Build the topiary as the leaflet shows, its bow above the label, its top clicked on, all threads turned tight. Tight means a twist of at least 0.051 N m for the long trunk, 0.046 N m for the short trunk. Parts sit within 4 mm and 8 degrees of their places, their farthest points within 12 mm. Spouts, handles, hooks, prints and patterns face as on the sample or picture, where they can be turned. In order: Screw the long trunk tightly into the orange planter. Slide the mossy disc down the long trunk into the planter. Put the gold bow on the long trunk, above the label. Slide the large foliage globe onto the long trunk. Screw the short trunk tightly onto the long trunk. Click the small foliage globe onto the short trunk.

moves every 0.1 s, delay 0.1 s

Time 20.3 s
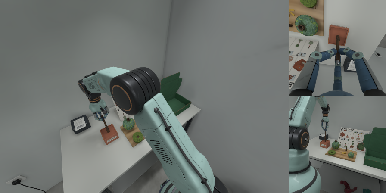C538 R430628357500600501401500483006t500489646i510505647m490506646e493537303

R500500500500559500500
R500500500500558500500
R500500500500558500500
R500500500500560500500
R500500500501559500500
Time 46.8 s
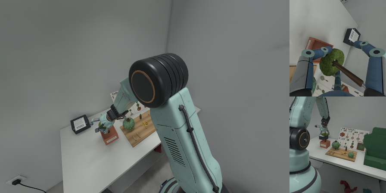C538 R426643349436576513459452577091t500474646i547527646m430541647e506527299

R500528500
R500525500
R500526500
R500527500
R500521500
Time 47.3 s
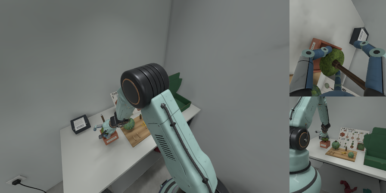C538 R426658348436576513459452577091t500474646i547527646m430541647e498535306

R500514500
R500507500
hold
hold
Rt500494501m494503497
Rt500490502m492505496
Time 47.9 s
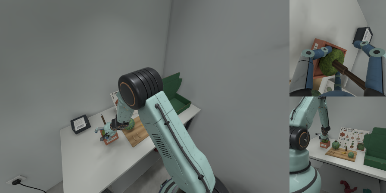C538 R426664348436576513459452577091t500474646i547527646m430541647e495540310

Rt500488502m492505495
Rt500493501m495503497
Rt500495501m499500500
Rt500498501m502499501
Rt500500501
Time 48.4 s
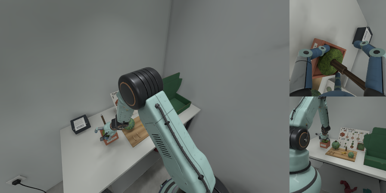C538 R426663349436576513459452577102t500468647i547527646m422545643e496539310

Rt500503500m502499501
Rt500505499
Rt500506498
Rt500502499m501499501
Rt500498500
R501498500t500498501i495497500m510494503
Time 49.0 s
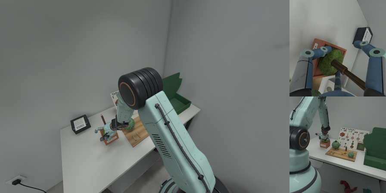C538 R426664348436576513459452577096t500473646i547527646m424544644e496540310

R502489499i489494500m515491503
R506478499t500499501m514492502
R518467497i490494500m511494500
R531461495499502500500i496497500m510494500
R540464498496511499500i496497500m509494500
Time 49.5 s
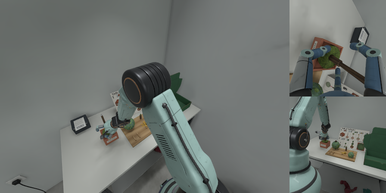C538 R430655348436576513459452577078t500471647i537521646m440535647e501533305

R543473505493521498500i496498500m510494500
R540489512491529497500m510494500
R537501518490534495500m510494500
R540509523491536493500m510494500
R545510527494536490500m510494500
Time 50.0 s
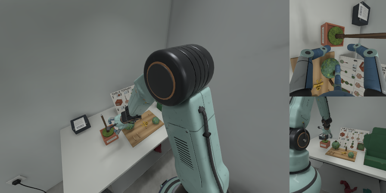C538 R452644352448580528493463593063t500470647i532518647m454526647e515522295

R546511528495535490500m510494500
R544511527496535491500t500494500m509495500
R540512526497536492500
R538513525497538494500
R535515523497538495500
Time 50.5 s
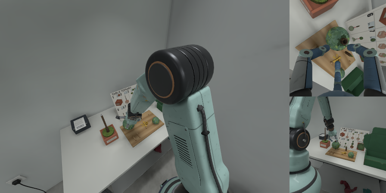C538 R477650366485589543547469582056t500466647i531518647m468519647e514523297

R532516521497538496500
R529517520498538498500
R527518518498538499500
R524518516498537500500
R521518514498535500500
